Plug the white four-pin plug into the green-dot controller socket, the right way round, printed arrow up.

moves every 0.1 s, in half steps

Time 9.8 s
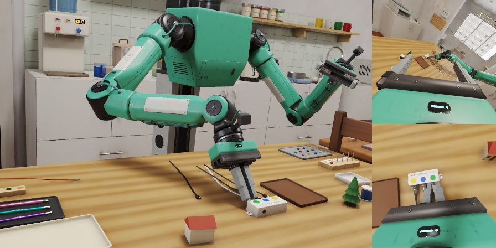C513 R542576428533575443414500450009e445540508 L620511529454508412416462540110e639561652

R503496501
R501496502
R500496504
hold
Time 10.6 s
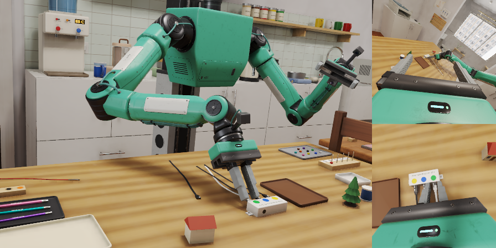C513 R542576428533574442414500450017e444540508 L620511529454508412417462540110e639561652

R499496503
R498486505e503502501
R495474509e498498501
R492456515e490490498
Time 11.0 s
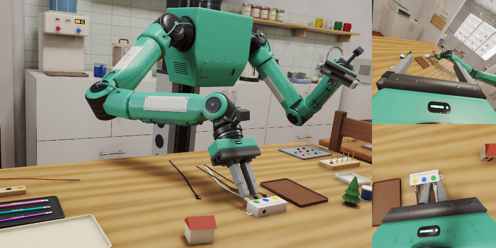C513 R542573429533574442414500450017e444539509 L620511529454508412417462540110e639561652

R487440524500500500523
R480430536
R475426545
R474434543
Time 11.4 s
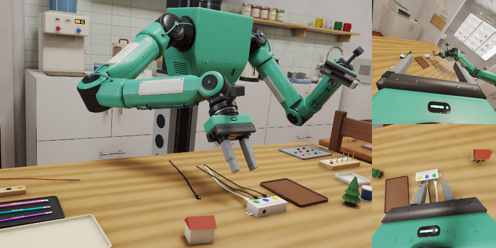C513 R538560435533574442413500450040e437533508 L620511529454508412417462540110e638561652

R480450536
R489474523
hold
R501496502
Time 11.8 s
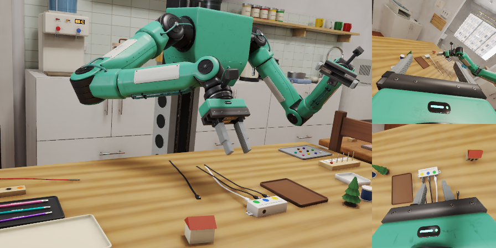C513 R535553440534574442414500450040e433529508 L620511529454508412417462540110e639561652

hold
R499496503
hold
hold
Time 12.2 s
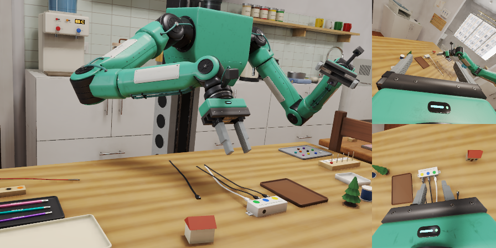C513 R535553440533574442414500450040e433529508 L620511529454508412417462540110e639561652

hold
hold
hold
hold
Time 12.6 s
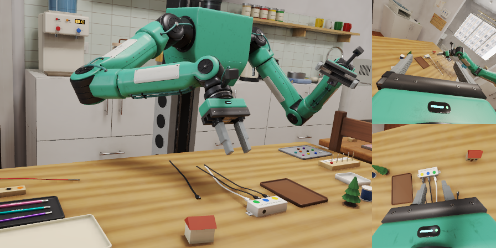C513 R535553440533574442414500450040e433529508 L620511529454508412417462540110e639561652

done
